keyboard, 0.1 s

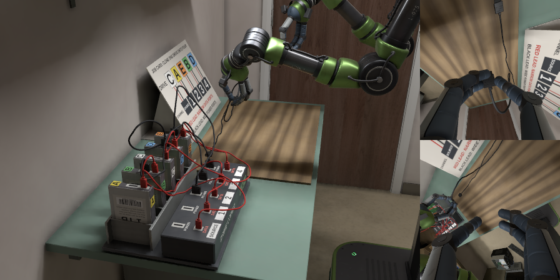R 260 377 1549, -31 93 -20, 71 36 60, 29, tips 0 -23 145, 12 22 146, -12 23 146. L 74 507 1393, 5 94 34, -81 -16 56, 12, tips 0 16 145, 12 -8 146, -12 -17 146. Base. Camera 690, -1 43 90, 100 2 0

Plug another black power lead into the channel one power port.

R> a2 s8 z3 L> d18 r9 w11 i4 e1 x12
